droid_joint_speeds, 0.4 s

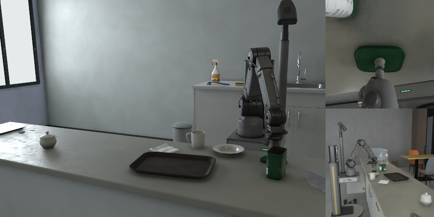R joints -20 25 7 119 -5 36 32, 425 179 15, 0 0 -100, -2 -100 0, 0. Torso joints 381. Base. Camera 1840 343 515, -87 -45 -18, -45 89 -2

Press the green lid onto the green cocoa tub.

[-0.01, -0.29, -0.02, -0.07, 0.09, 0.35, 0.17, 1.00, 0.000, 0.000, 0.000, 0.000]
